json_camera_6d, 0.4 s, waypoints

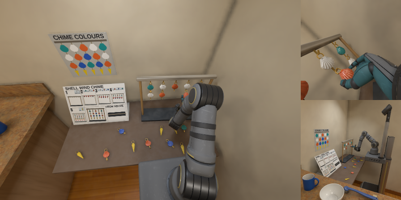R 238 -24 783, -4 -76 64, 100 -3 3, 23, tips 13 13 105, 13 61 106, 5 36 58. Base. Head -7 49. Camera 820, 0 -66 -75
{"arm": {"position": [0.238, -0.024, 0.783], "rotation": [0.001, -0.644, -0.765, 0.999, -0.031, 0.028], "gripper": 0.023, "thumb": [0.013, 0.013, 0.105], "index": [0.013, 0.061, 0.106], "middle": [0.005, 0.036, 0.058]}, "base": [0.000, 0.000, 0.000], "head": [-0.118, 0.848]}

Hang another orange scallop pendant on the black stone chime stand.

{"arm": {"position": [0.237, -0.031, 0.803], "rotation": [-0.003, -0.734, -0.679, 0.999, -0.030, 0.028], "gripper": 0.008, "thumb": [0.013, 0.018, 0.104], "index": [0.013, 0.057, 0.105], "middle": [0.005, 0.036, 0.057]}, "base": [0.000, 0.000, 0.000], "head": [-0.118, 0.848]}
